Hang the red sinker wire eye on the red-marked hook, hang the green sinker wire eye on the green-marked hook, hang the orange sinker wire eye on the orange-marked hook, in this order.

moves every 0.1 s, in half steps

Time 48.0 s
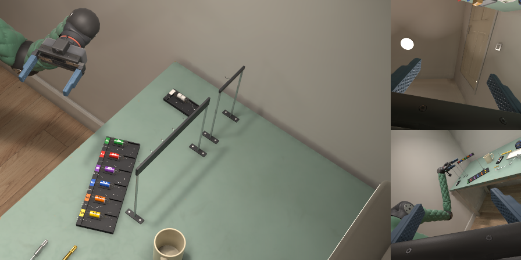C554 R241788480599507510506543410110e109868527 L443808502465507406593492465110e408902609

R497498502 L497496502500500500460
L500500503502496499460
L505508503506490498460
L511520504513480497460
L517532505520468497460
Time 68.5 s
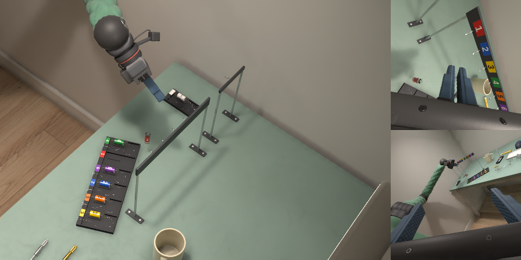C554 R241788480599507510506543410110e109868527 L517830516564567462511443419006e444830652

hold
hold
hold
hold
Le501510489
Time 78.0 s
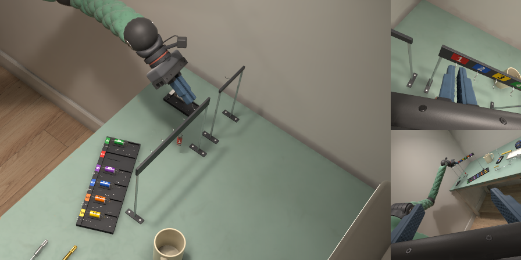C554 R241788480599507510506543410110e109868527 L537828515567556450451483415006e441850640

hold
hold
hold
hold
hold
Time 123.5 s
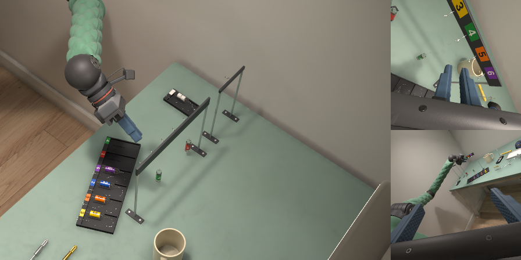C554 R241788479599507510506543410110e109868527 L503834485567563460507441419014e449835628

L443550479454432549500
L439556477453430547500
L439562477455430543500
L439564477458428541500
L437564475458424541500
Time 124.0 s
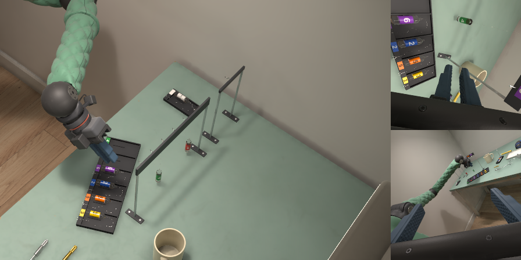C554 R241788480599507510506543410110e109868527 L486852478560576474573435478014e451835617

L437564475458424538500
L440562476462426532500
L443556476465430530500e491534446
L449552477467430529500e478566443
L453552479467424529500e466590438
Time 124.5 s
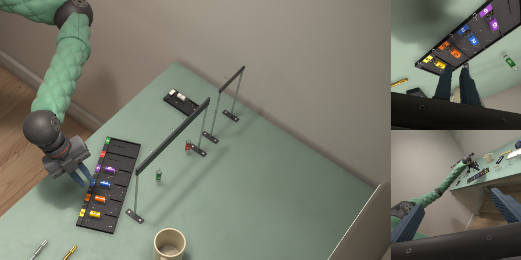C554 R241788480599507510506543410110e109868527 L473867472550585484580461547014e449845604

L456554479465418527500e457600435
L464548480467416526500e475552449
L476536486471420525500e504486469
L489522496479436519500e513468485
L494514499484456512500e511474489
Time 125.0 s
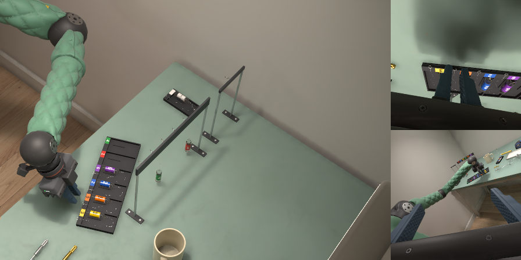C554 R241788480599507510506543410110e109868527 L465880466537593493526497597014e445853595

L498506501492476506500e504490489
hold
L498496501
hold
hold
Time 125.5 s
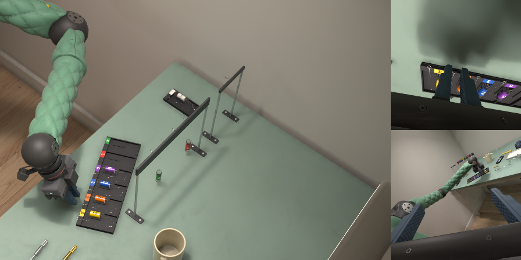C554 R241788480599507510506543410110e109868527 L465881466536593493519500598014e446851595

hold
hold
hold
hold
hold
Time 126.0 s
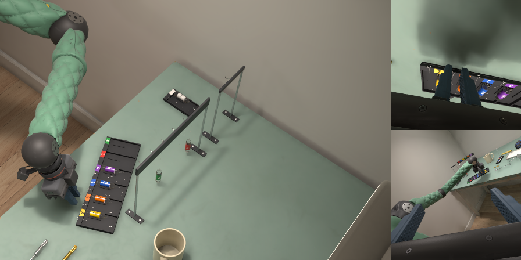C554 R241788480599507510506543410110e109868527 L465881466536593493519500598014e446851595

hold
hold
hold
hold
hold
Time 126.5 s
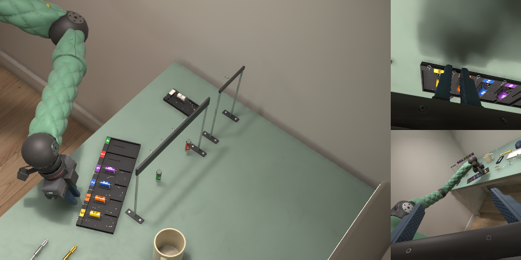C554 R241788480599507510506543410110e109868527 L465881466536593493519500598014e446851595

hold
hold
hold
hold
hold
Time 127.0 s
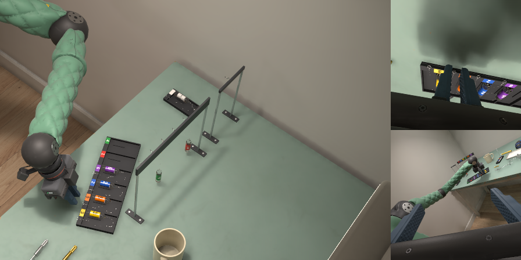C554 R241788480599507510506543410110e109868527 L465881466536593493519500598014e446851595

hold
hold
hold
hold
hold
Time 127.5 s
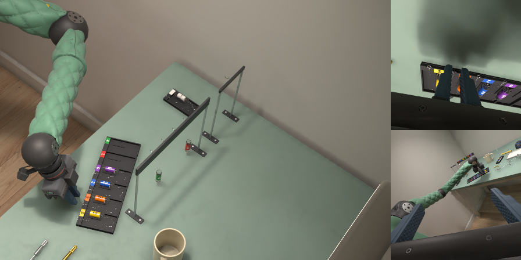C554 R241788480599507510506543410110e109868527 L465881466536593493519500598014e446851595

hold
hold
hold
hold
hold
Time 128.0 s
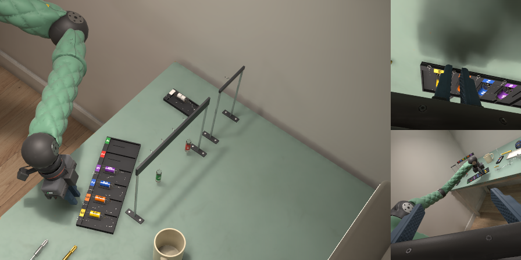C554 R241788480599507510506543410110e109868527 L465881466536593493519500598014e446851595

hold
hold
hold
hold
hold
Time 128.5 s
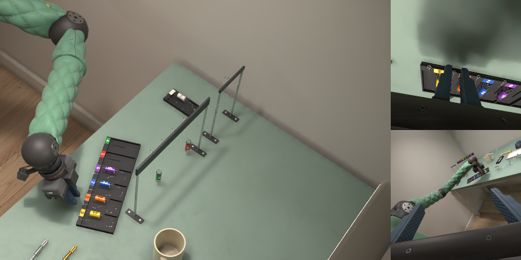C554 R241788480599507510506543410110e109868527 L465881466536593493519500598014e446851595

hold
L500504503
L504512502
L507516499
L510516500
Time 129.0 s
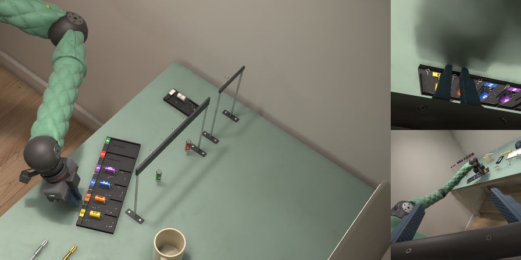C554 R241788480599507510506543410110e109868527 L466885466536593493519500598014e445852595

L507510502
L504502502
hold
hold
hold
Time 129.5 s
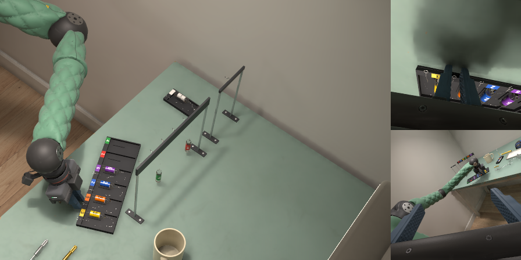C554 R241788480599507510506543410110e109868527 L467886466536593493519500598014e445852595

hold
hold
hold
hold
hold
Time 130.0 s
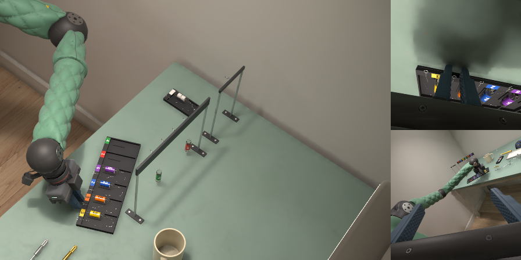C554 R241788480599507510506543410110e109868527 L467886466536593493519500598014e445852595

hold
hold
hold
hold
hold
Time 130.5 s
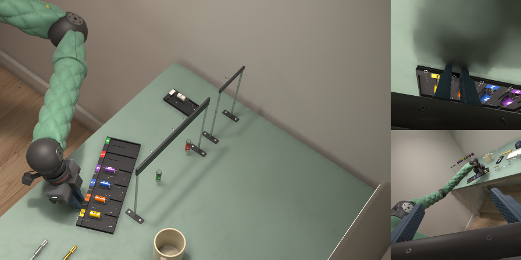C554 R241788480599507510506543410110e109868527 L467886466536593493519500598014e445852595

hold
hold
L498496501500500500493
hold
L500496503
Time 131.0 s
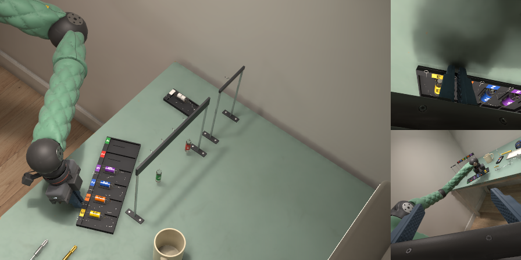C554 R241788480599507510506543410110e109868527 L467886466536593493519500598006e445852595

L500496503
hold
hold
hold
hold
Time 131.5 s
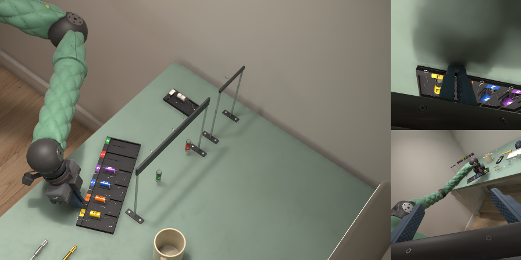C554 R241788480599507510506543410110e109868527 L467886466536593493519500598006e445852595

hold
hold
hold
hold
L497482502
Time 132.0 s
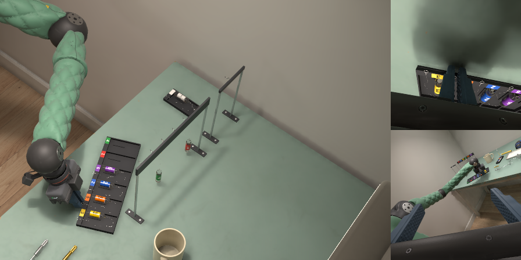C554 R241788480599507510506543410110e109868527 L467886466536593493519500598006e445852595

L499464506500502500500
L510436513503512498500
L520416520505524493500
L531412529511542489500e527426525
L537414537520558484500e522436531
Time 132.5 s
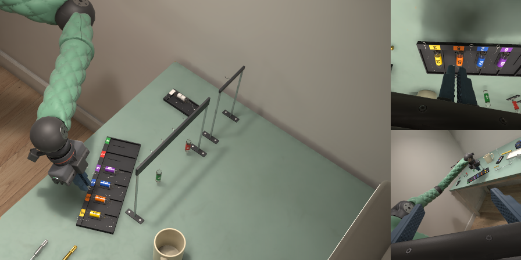C554 R241788480599507510506543410110e109868527 L473867470540591490543491590006e450839600

L533420533527572479500e518440529
R498498501 L526432523530580477500e515444529
L518434516533584474500e511450524
L514438512536584472500
L513436507537584469500
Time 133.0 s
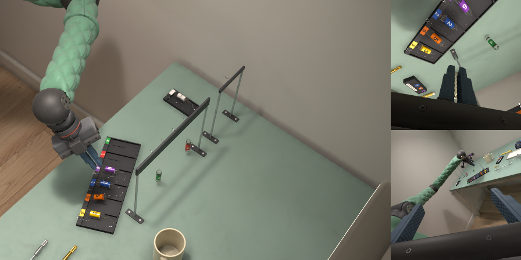C554 R241788480599507510506543410110e109868527 L479851475550585483583458536006e453828609

L515436506538582468500
L519438508540578466500
L530440512540576464500
L544448517540576464500
L558456518543576461500
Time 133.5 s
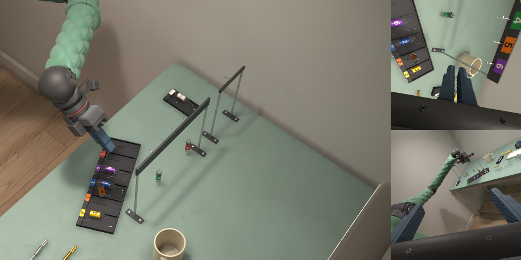C554 R241788480599507510506543410110e109868527 L489834478560574470555434448006e453828615

L564468516544572458500
L562476515542570457500
L560480512543568454500
L557484508544566453500
L551488506543562454500
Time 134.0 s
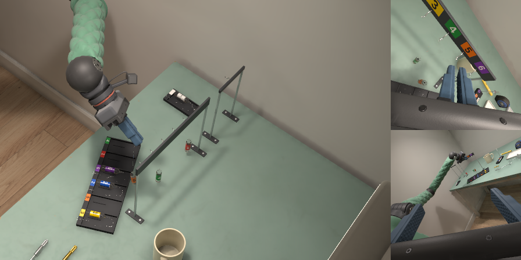C554 R241788480599507510506543410110e109868527 L505830480565563458488454412006e451830623

L536490500538554458500
L523492497528540465500
L509492495516524478500
L500494497507510489500
hold
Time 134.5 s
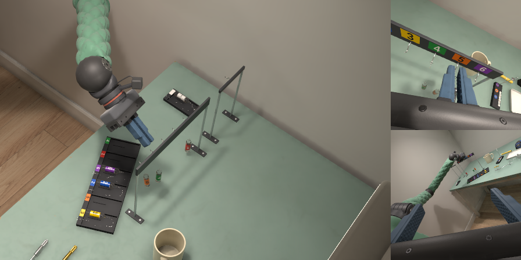C554 R241788480599507510506543410110e109868527 L511829479566556451451482414006e451829627

L498494501502500499500
hold
hold
hold
L497496502
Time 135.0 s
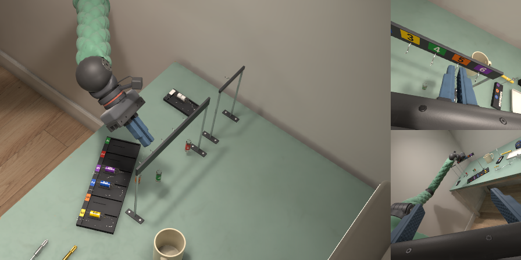C554 R241788480599507510506543410110e109868527 L511828479566556451451483414006e451829627

hold
hold
hold
hold
hold
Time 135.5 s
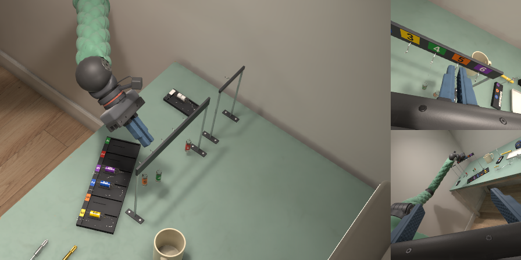C554 R241788480599507510506543410110e109868527 L511829479566556451451483414006e451829627

hold
hold
hold
hold
hold
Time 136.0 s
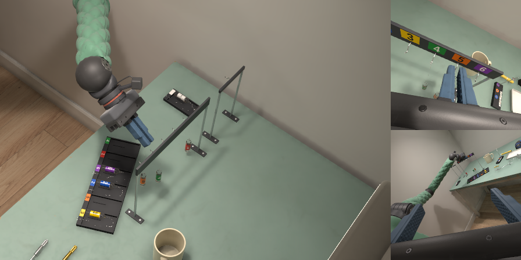C554 R241788480599507510506543410110e109868527 L511829479566556451451483414006e451829627

hold
hold
hold
hold
hold
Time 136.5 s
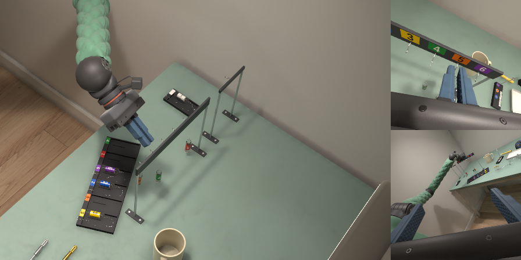C554 R241788480599507510506543410110e109868527 L511829479566556451451483414006e451829627

hold
hold
hold
hold
hold
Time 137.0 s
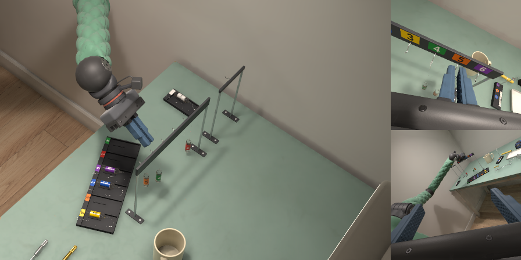C554 R241788480599507510506543410110e109868527 L511829479566556451451483414006e451829627

hold
hold
hold
hold
hold
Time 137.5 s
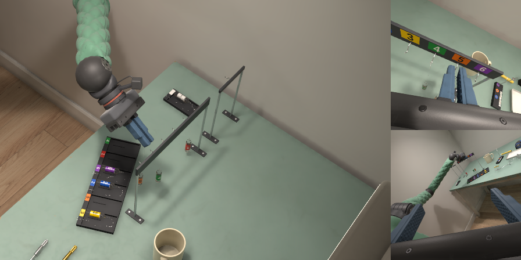C554 R241788480599507510506543410110e109868527 L511829479566556451451483414006e451829627

hold
hold
hold
hold
hold
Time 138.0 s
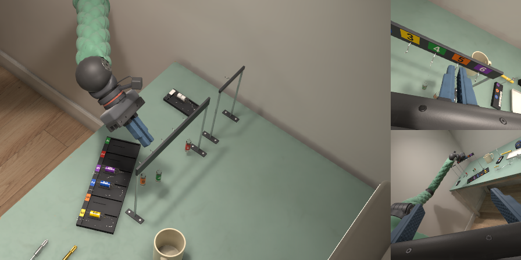C554 R241788480599507510506543410110e109868527 L511829479566556451451483414006e451829627

hold
hold
hold
hold
hold
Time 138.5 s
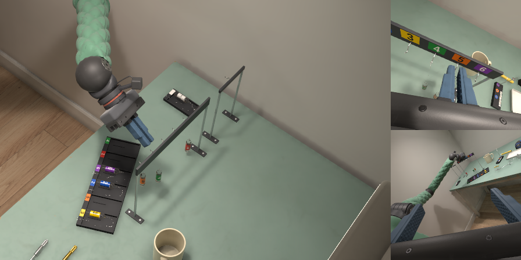C554 R241788480599507510506543410110e109868527 L511829479566556451451483414006e451829627

hold
hold
hold
hold
hold
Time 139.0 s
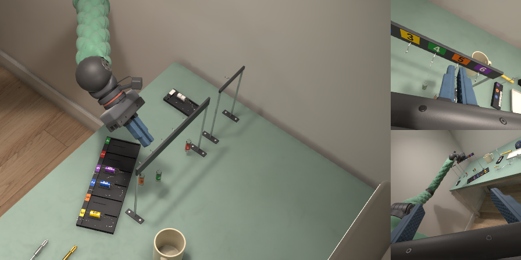C554 R241788480599507510506543410110e109868527 L511829479566556451451483414006e451829627

hold
hold
hold
hold
hold
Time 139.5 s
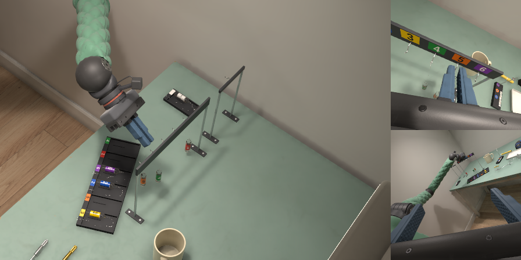C554 R241788480599507510506543410110e109868527 L511829479566556451451483414006e451829627

hold
hold
hold
hold
hold
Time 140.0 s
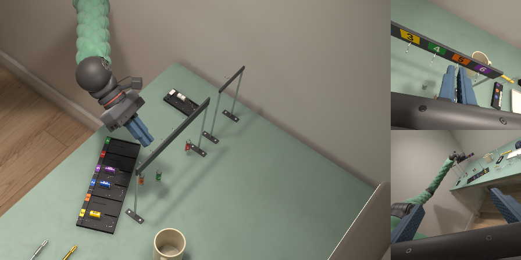C554 R241788480599507510506543410110e109868527 L511829479566556451451483414006e451829627

hold
hold
hold
hold
hold
